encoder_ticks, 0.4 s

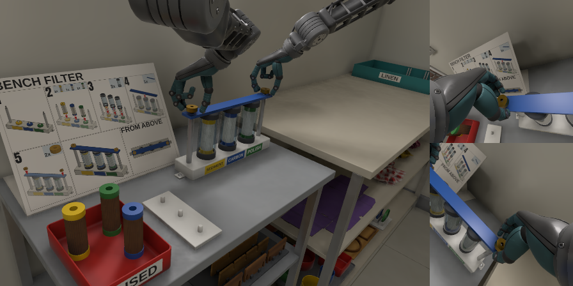R joints -12 57 -56 116 -23 -42 74, 259 -214 200, 1 -1 -100, 96 27 0, 38, tips 15 20 125, 24 74 125, 6 73 125, -10 40 66. L joints -10 25 -60 108 -34 -82 97, 260 94 201, 0 -2 -100, -88 -48 1, 38, tips 15 -20 124, 24 -73 125, 6 -73 125, -10 -40 66. Torso joints 714. Base. Camera -324 630 487, 61 -66 -44, -70 -71 9
1913,2702,1406,3369,1787,1569,2889,38,15,20,125,24,74,125,6,73,125,-10,40,66,1930,2334,1369,3271,1665,1112,3147,38,15,-20,124,24,-73,125,6,-73,125,-10,-40,66,714,0,0,2048

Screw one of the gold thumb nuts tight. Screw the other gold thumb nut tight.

2225,2804,1127,3321,2110,1859,2436,26,15,27,125,24,69,125,6,68,125,-10,40,65,1900,2147,1485,3169,1626,906,3372,28,15,-26,124,24,-69,125,6,-69,125,-10,-40,66,714,0,0,2048
